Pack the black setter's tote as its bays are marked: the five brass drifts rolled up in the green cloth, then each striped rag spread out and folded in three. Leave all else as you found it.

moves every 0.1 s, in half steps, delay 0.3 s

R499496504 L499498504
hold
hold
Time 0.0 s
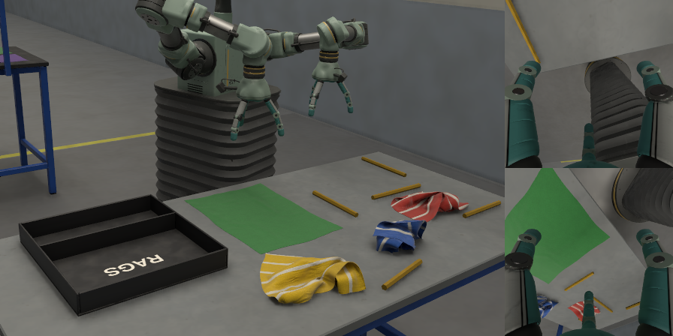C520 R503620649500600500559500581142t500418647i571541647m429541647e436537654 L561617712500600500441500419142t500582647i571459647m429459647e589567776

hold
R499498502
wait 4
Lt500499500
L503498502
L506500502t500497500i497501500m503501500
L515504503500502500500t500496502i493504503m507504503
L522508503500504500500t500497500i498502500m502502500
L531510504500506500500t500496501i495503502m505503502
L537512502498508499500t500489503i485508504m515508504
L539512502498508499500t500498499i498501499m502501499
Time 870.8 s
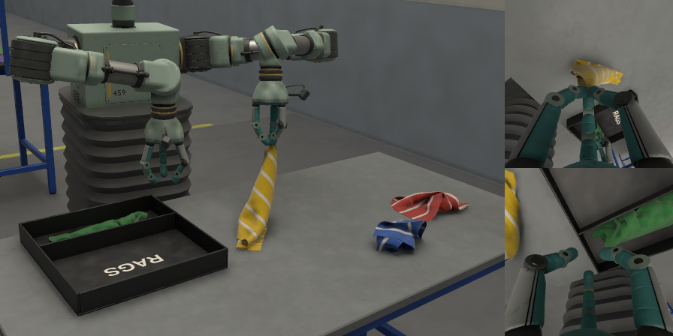C520 R450632584500600501405499532038t500473647i523513646m477513646e389559554 L515616611504598480568483429000t500507646i506494647m494496647e550564682

L522556565508522498500
L522558562508526498500
L522556562509530497500
L522558562509530497500
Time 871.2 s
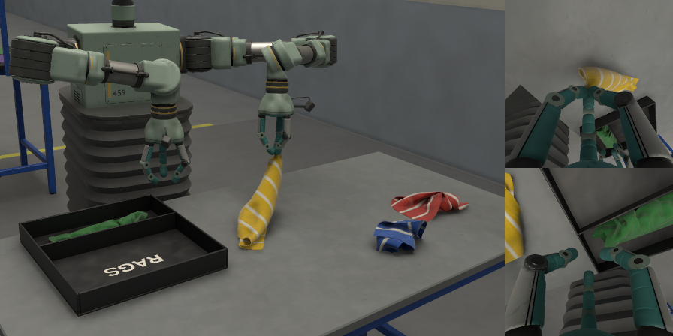C520 R450632584500600501405500532038t500473647i523513646m477513646e389559554 L519625621502599483564486424000t500507646i506494647m494496647e551569693

L523556563509530497500
L523558563509530497500
L523556563509530497500
L522554562508530498500
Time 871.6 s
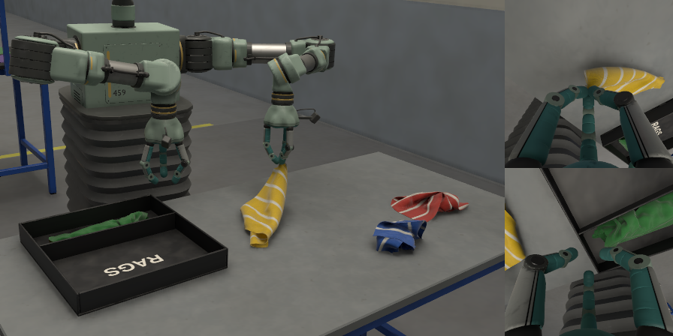C520 R450632584500600501405500532038t500473647i523513646m477513646e388559554 L523635631501599488551489415000t500507646i506494647m494496647e551573702

L520548561508530498500
L518542557508532498500
L516534553508534498500
L513528549507532500500
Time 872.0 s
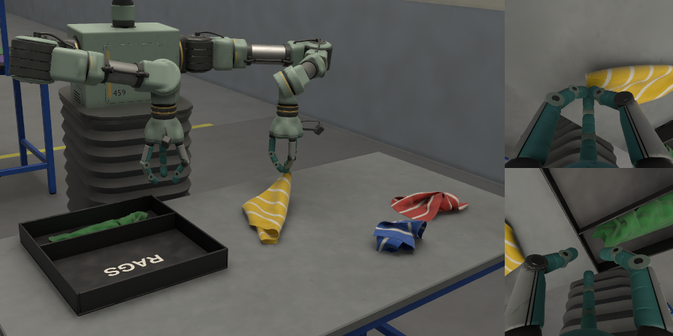C520 R450632584500600501405500532038t500473647i523513646m477513646e388559554 L528646643501600494534494406000t500507646i506494647m494496647e549577713

L510522543507528500500
L508516532504522501500
L505510522503516499500
hold
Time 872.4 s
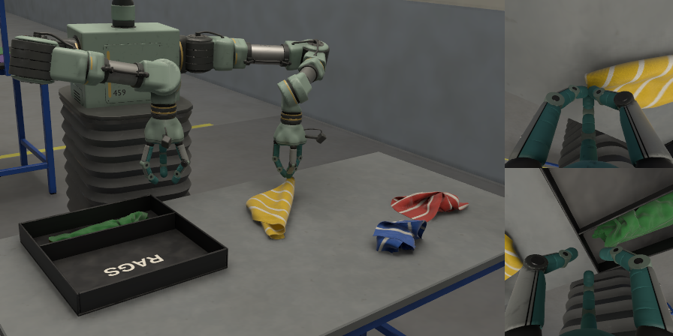C520 R450632584500600501405499532038t500473647i523513646m477513646e388559554 L531652651500600498516498401000t500507646i506494647m494496647e547578720

hold
L498498503
hold
hold
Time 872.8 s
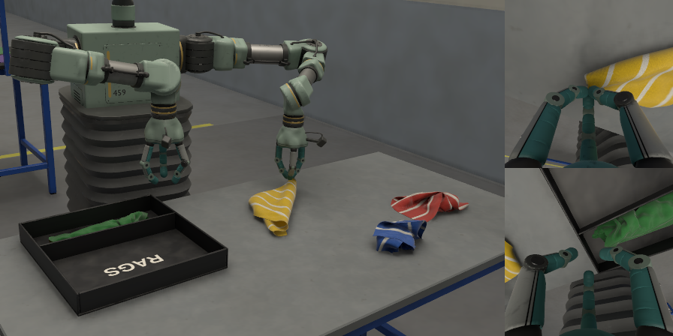C520 R450632584500600501405499532038t500473647i523513646m477513646e388559554 L532654655500600500508500400000t500507646i506494647m494496647e547578722

L497498501
hold
hold
hold
hold
L496496499
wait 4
